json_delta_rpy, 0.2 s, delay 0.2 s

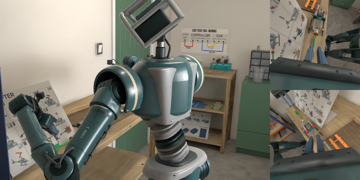R 379 -38 1063, 15 69 -71, 98 -21 1, 12. L 306 306 990, 19 -69 -70, -96 -27 0, 15. Base. Camera -637 902 1423, 64 -73 -24, -75 -66 2

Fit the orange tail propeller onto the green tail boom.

{"left": {"position": {"x": 21.7, "y": 1.5, "z": 34.7}, "rotation": {"roll": 0.1, "pitch": 0.0, "yaw": 9.8}}}
